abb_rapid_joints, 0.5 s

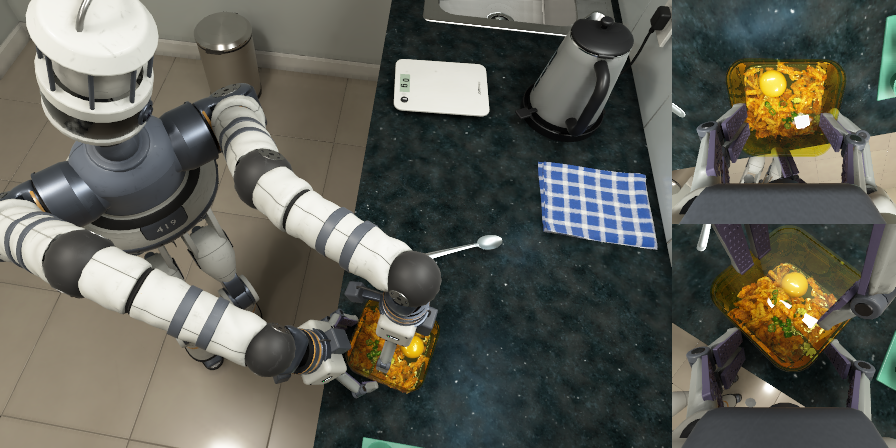R joints 140 -17 28 53 16 -47 -57, 522 153 934, 15 57 -81, 97 -26 0, 100. L joints 135 -19 -55 45 53 -94 14, 540 209 973, 0 0 -100, 54 -84 0, 90. Torso joints 412. Camera 693 -20 1766, -42 30 -86, 58 81 0
T_ROB_R: MoveAbsJ [140.4,-17.3,28.2,52.8,16.5,-47.4,-57.0], vmax, fine, tool0;
T_ROB_R: g_MoveTo 100.3;
T_ROB_L: MoveAbsJ [135.3,-19.0,-54.5,44.9,53.4,-93.9,14.2], vmax, fine, tool0;
T_ROB_L: g_MoveTo 90.0;
Set_torso [411.9];

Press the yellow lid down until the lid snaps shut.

T_ROB_R: MoveAbsJ [140.4,-17.3,28.2,52.7,16.5,-47.5,-56.9], vmax, fine, tool0;
T_ROB_L: MoveAbsJ [135.3,-19.0,-54.5,45.1,53.5,-93.7,14.0], vmax, fine, tool0;
